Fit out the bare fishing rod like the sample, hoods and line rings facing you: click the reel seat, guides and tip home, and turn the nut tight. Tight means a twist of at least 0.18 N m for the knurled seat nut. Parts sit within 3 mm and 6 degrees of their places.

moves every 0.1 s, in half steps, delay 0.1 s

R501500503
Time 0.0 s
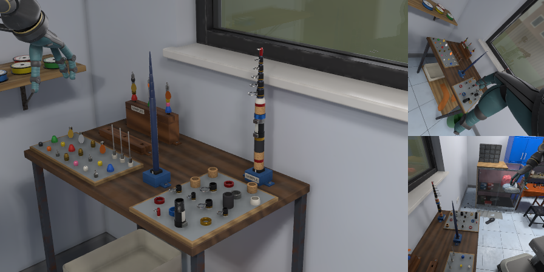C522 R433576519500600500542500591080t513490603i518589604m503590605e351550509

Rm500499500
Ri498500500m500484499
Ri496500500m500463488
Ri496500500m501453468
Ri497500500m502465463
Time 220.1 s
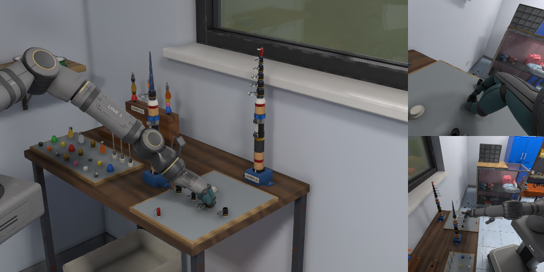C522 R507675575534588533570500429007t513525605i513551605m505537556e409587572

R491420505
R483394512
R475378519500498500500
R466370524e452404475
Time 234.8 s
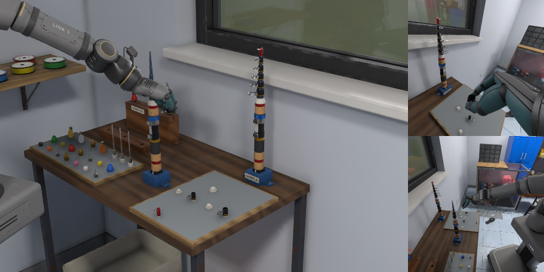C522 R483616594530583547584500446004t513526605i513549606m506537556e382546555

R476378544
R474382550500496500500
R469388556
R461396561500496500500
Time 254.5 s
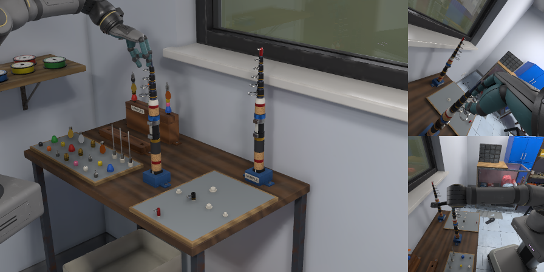C522 R465596620525597503580482442009t513524605i513555606m505537562e387560567

hold
hold
Ri500500501
hold
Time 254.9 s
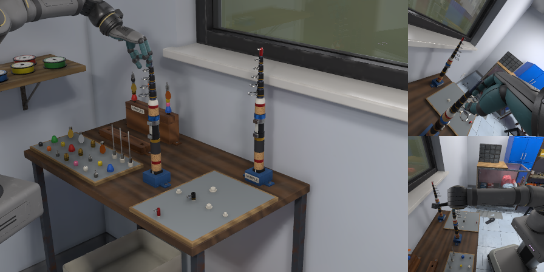C522 R465597620526597503579481442009t513524605i513555604m505537562e387560567

Ri500500502
R505522504
R503508504
R500490500i499500501
R493482488
R487480472
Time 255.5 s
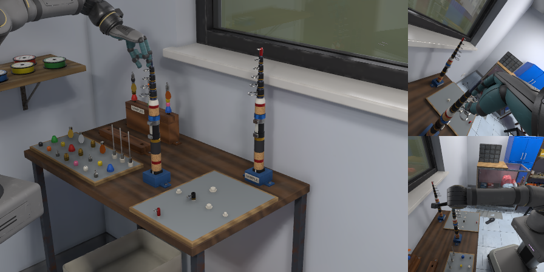C522 R465596620525597503579481442010t513524605i513556606m505537562e387560567

R485494448504502502500
R489516430504504500500i500499499
R501544416506506501500
R513566409508504502500
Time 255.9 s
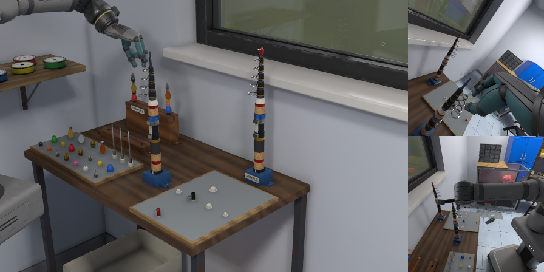C522 R463595613524597504579483441009t513524605i512555606m505537562e382553562

R526584410508500502500
R536592417511496501500
R542598427511492501500
R549600435511490501500
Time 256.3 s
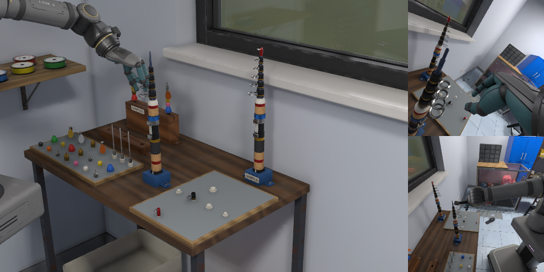C522 R466608598524597509579486440009t513524605i513554605m505537562e378546555

R556602445511488501500
R561604452513488502500
R562606463514488502500
R564606473514488502500
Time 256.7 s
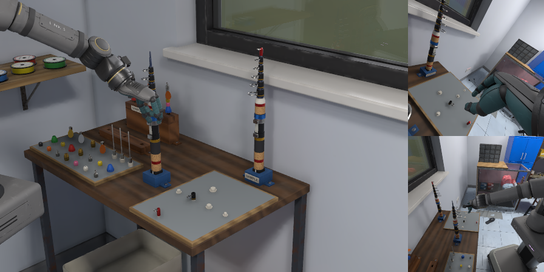C522 R474624589523596516582490444009t513524605i513554605m505537562e381548557

R562610486514492502500
R558612495514498502500
R549610504513506502500
R540602508511512501500
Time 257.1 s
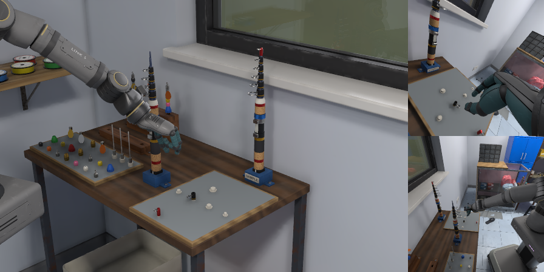C522 R485645585520594526586497448009t513524605i513554605m505537562e393556564

R525586508509512500500
R514566507504510500500
R505540503
hold
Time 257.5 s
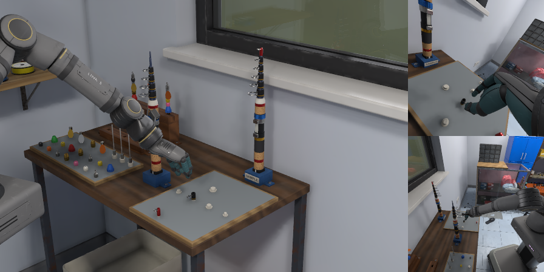C522 R491661586521593530582500443009t513524605i513554605m505537562e399569570

hold
hold
R518510500503500499500
R532522498
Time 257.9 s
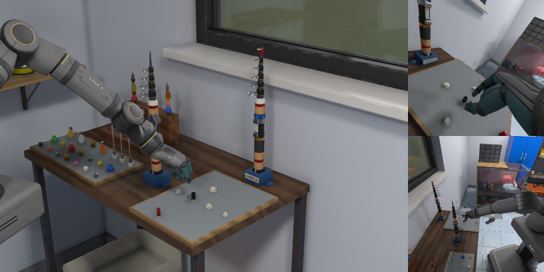C522 R491664586522593530581500442009t513524605i513554605m505537562e400571571

R537536498
R527542500
R513542500
R504538500
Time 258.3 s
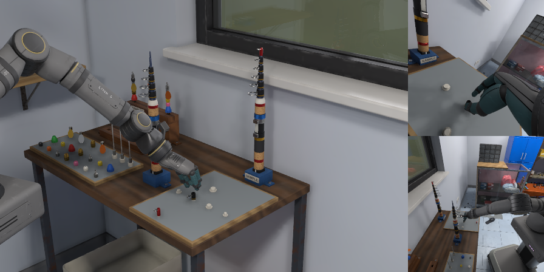C522 R496669586522593531581500442009t513524605i513554605m505537562e405576571

R501530498
R500522500
hold
hold
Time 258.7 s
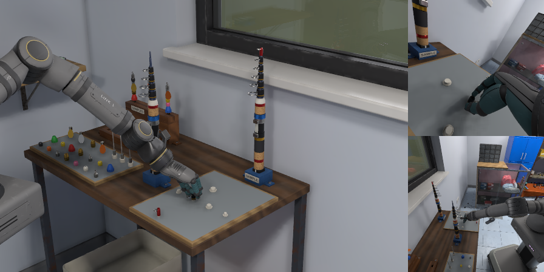C522 R497675586522593531581500442009t513524605i513554605m505537562e406581572

hold
R501500498t500505499i500498500
Rt500507499i500496500
Ri501496500
Rt500504500i501495500
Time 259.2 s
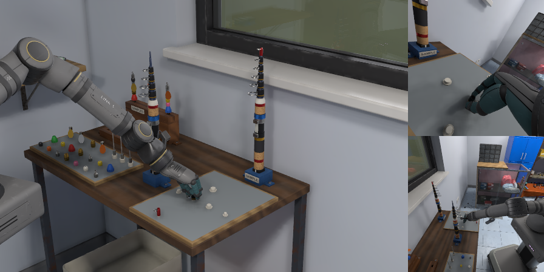C522 R497675586522593531581500442005t513527604i513553605m505537562e406581572

Rt500499500i501495500
Rt500502499i500497499
Rt500505498i500496498m500500497
Rt501506498
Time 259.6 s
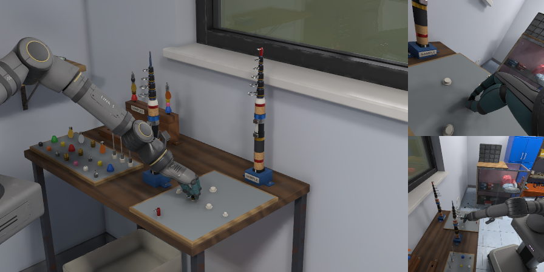C522 R497675586522593531581500442002t513528604i514549606m505537562e406581572

Rt501507499i501496499
Ri501495499m500500497
hold
Rm500500497
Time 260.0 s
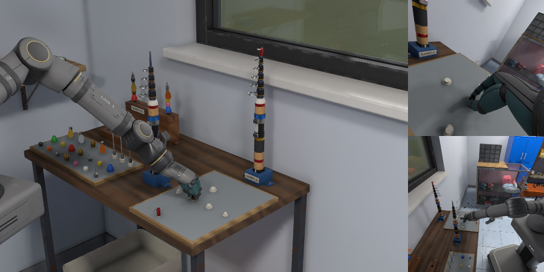C522 R497675586522593531581500442001t513530604i513550605m505537560e406581572

R500498500
R500488500
R501474498
R501450494500498500500
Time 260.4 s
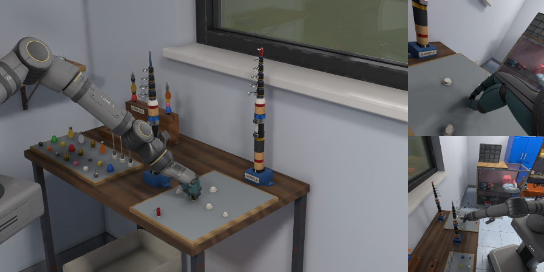C522 R497675586522593531581500442001t513530605i513550606m505537556e406581572

R503428490
R499404488502496501500
R493386492
R486376502500498500500e474406457
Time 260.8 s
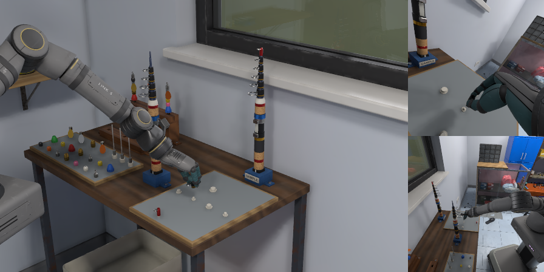C522 R497664584522593531582500443001t513530605i513550606m505537556e405571570

R480374513
R476376522
R474376527
R471380533
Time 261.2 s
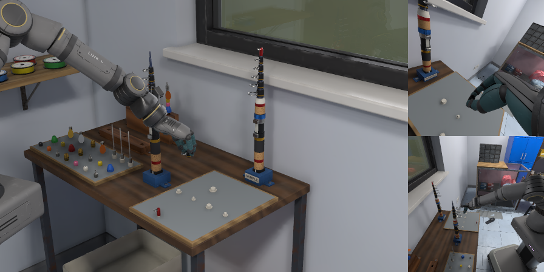C522 R494642586522592532583500444001t513530605i513550606m505537556e399556562

R469380536
R467382542
R466384543500502500500
R462386546
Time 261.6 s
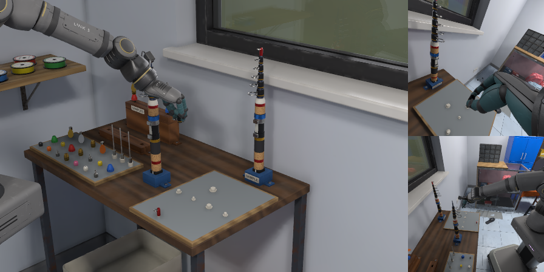C522 R489623591522592531583500444001t513530605i513550606m505537556e393547555

R460388550
R457390552
R455394556500502500500
R452398559
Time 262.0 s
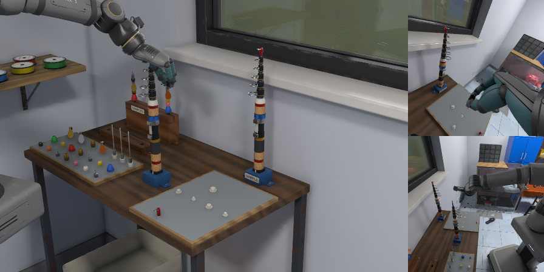C522 R481601601522592531582500443001t513530605i513550606m505537556e388543550

R450406562
R452422559
R455444552
R466474539
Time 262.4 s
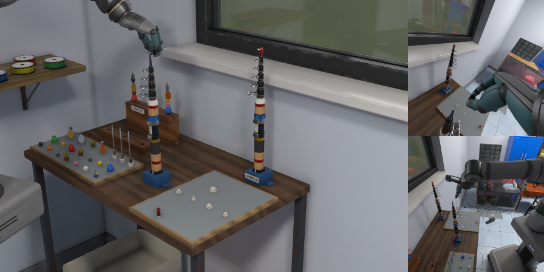C522 R473584611522592531581500442001t513530605i513550606m505537556e387543551

R477498524
R489508513
hold
hold
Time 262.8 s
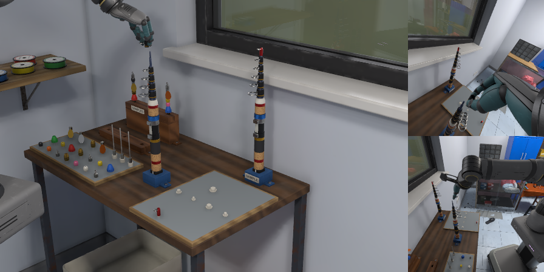C522 R468581616522592531582500442001t513530605i513550606m505537556e386545553

hold
hold
R507500503
R512502508
R513506511
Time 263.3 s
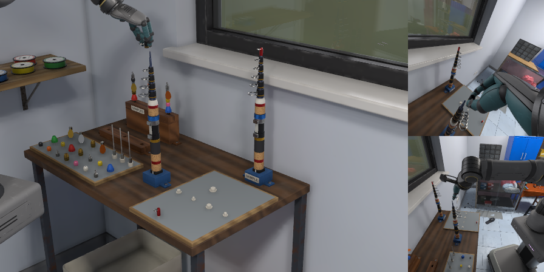C522 R468582617522592531582500442001t513530605i513550606m505537556e386545554

R511510510
R506514505
R504516502
R503520499
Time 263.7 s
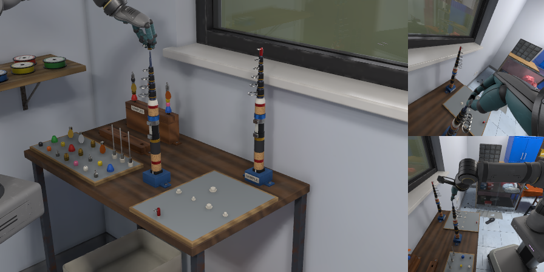C522 R470584618522592531582500442001t513530605i513550606m505537556e388547556

R503524499
R502534501
R500542500
R500542500
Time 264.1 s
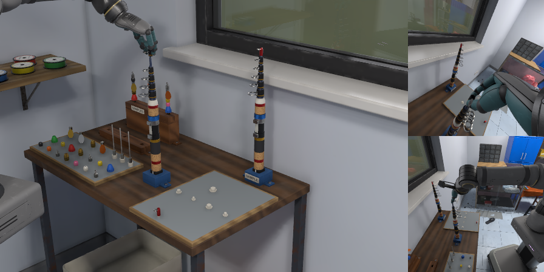C522 R470588618522592531582500442001t513530605i513550606m505537556e387547556

R501534498t500504499i500496499
Rt500501500i500499500
R503508499t500499500i500501500
Rt500499500i500501500
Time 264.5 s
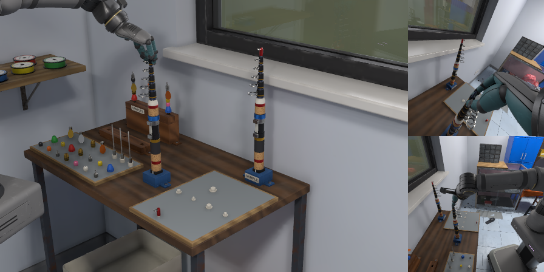C522 R470594618522592531582500442001t513530605i513550606m505537556e386547557

Rt500498500i500502500
R500500500t500498500i500503500
Rt500496500i500504500
Rt500497500i500502500
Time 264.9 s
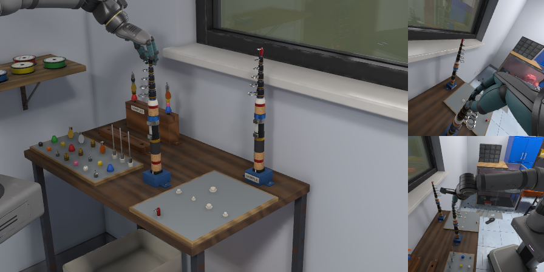C522 R470594618522592531582500442005t513527605i513553606m505537556e386547557

Rm500500502
Rm500501503
Ri499500500m500501503
R496498494m500501503
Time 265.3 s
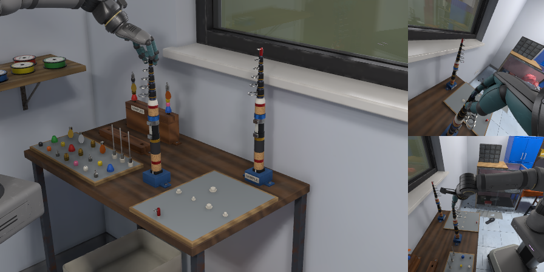C522 R470594618522592531582500442008t513525605i513554606m505537558e386547557

R490496489m500500502
R487494485
R487492485m500500501
R492494489m500500501
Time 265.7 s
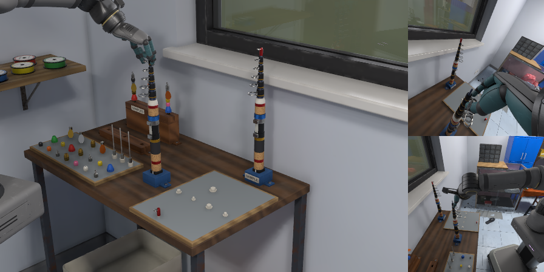C522 R468593617522592531582500442008t513525605i513555606m505537561e385546555

hold
Rm500499501
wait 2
R503500499
R505500498
hold
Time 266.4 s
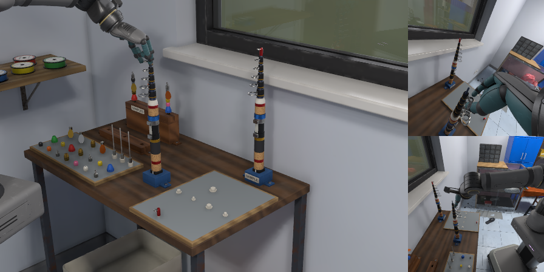C522 R467593616522592531582500442008t513525605i513554606m505537562e384545554

hold
hold
R499484502496500500500
R497472507487500500500t500499500i500501500
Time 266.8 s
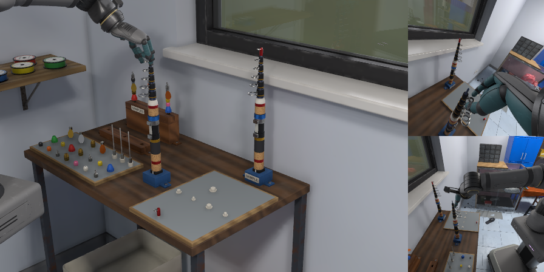C522 R468593615522592531582500442008t513525605i513554606m505537562e384545554

R494468517474502499500
R492476525465502499500
R491488527463504498500
R491498522470504499500
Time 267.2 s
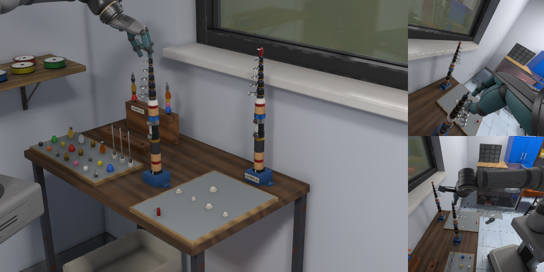C522 R467589617523595522581494442009t513524605i513555606m505537562e386549558

R495508515480504499500
R499514511489502499500
R502518505496500500500
R504518502
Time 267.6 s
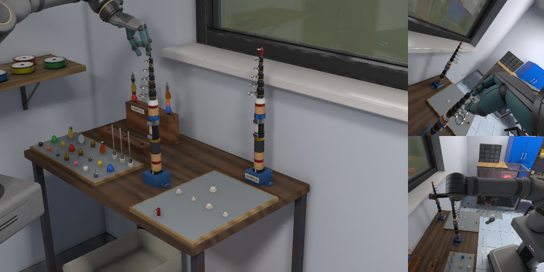C522 R465589620523597504580483442009t513524605i513555606m505537562e390557565

R503518499
R503520499
R504526502
R503530504
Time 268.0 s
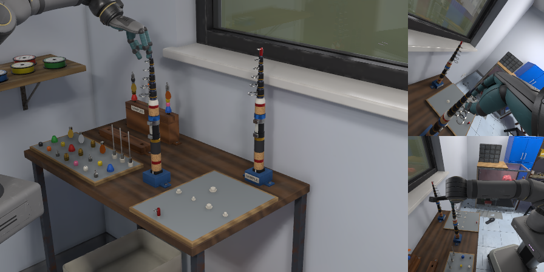C522 R466591620524597504580482442009t513524605i513555606m505537562e390558566

R505530504
Ri500501500
R505528504
hold
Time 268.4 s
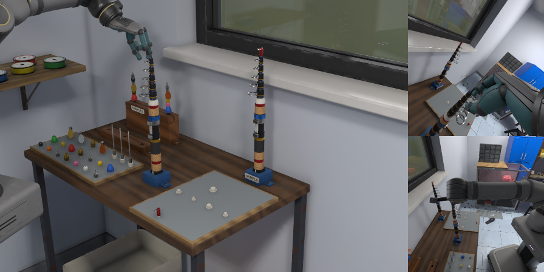C522 R466591620526597504580481442009t513524605i513555605m505537562e390558566

hold
R503508504i499501501
R500490500
R494482488
R486478469503502504500t500503499
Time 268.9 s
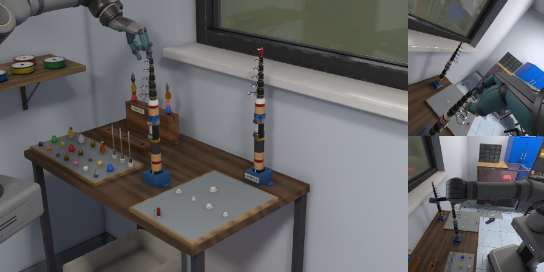C522 R465591620525597504580482442009t513524605i513556605m505537562e390558566

R482492445504506502500t500501500i500498500
R487516427506510501500
R498550417506512501500
R508576410509512500500i500499500
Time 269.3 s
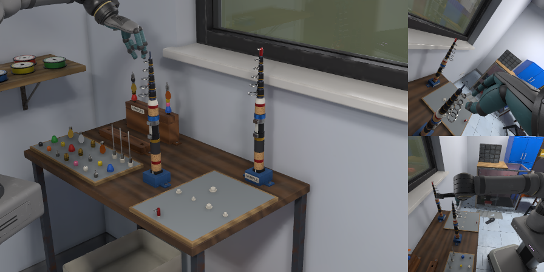C522 R463590613524597505578484440008t513525605i513555605m505537562e385551560

R515596414511512501500
R520604417513510502500
R524610423513506502500
R524612427511504501500
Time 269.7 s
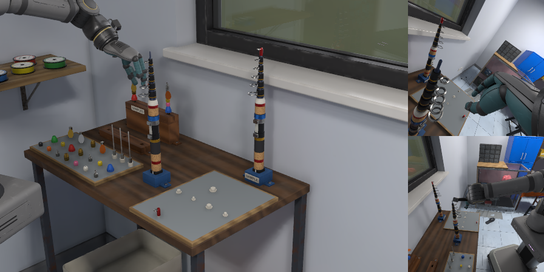C522 R465604598524597510574488434008t513525605i513554605m505537562e380544553

R522614431512502499500
R520614432512502499500
R517614433513502500500
R515614432513502500500
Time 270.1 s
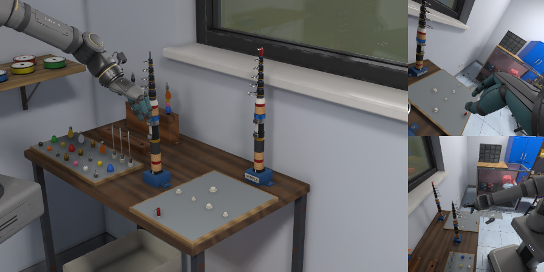C522 R468624586525596516573493432008t513525605i513554605m505537562e380545554

R513614433512502499500
R510614434512502499500
R505610438511502501500
R502604445509504500500
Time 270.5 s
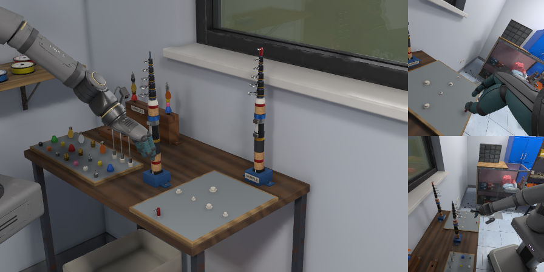C522 R470645574526594523572497431008t513525605i513554605m505537562e381552561

R499588462
R498568477503504499500
R499540488502502501500
hold
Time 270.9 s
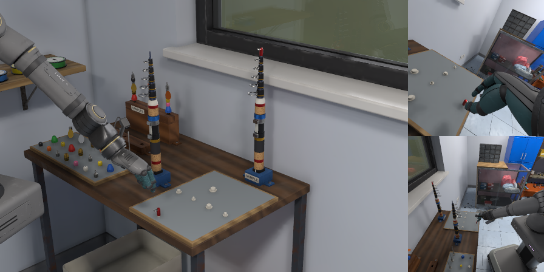C522 R470661567526593526571500429008t513525605i513554605m505537562e383562569

R500504500
hold
R502500501
R504502500
R517510497
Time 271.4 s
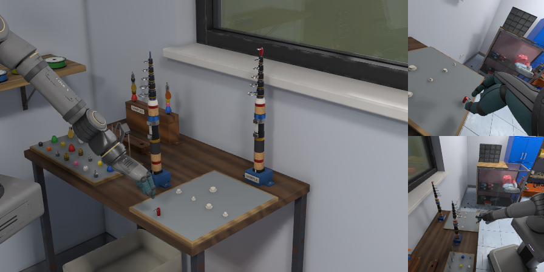C522 R470663566526593526570501429008t513525605i513554605m505537562e384564570

R531522495
R534534494501502498500
R526544493
R513544495
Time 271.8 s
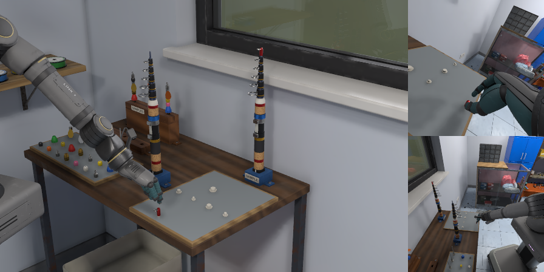C522 R474667566526593526570500429008t513525605i513554605m505537562e388567571

R505538498
R503530499
R502520501
R500512500
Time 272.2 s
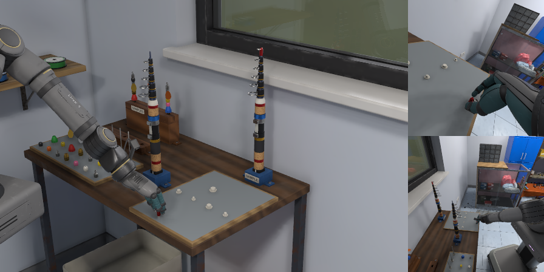C522 R476674565527593527570500428008t513525605i513554605m505537562e390574574

hold
hold
hold
Rt500506500i501495500
hold
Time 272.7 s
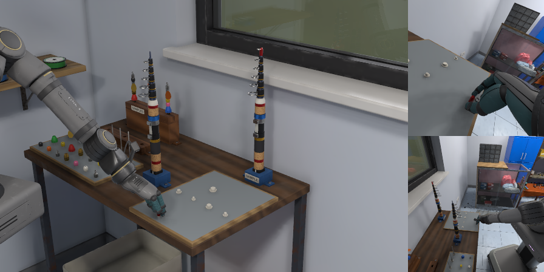C522 R476675565527593527570500428008t513525605i513554605m505537562e390575575

Rt500506500i501494500
Rt500506500i500494500
Rt500502499i500497499
Rt501506498i501495498m500500499
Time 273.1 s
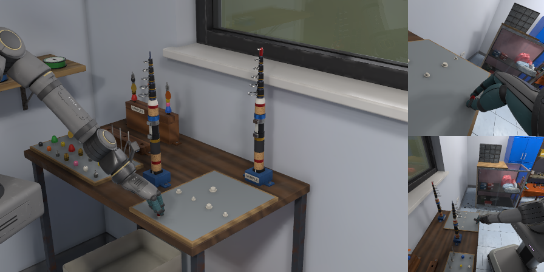C522 R476675565527593527570500428000t513530605i513549606m505537562e390575575

Ri501494497m500500497
Rt501508498i501494498
Rt500507498m500500497
Ri501495499m500500497
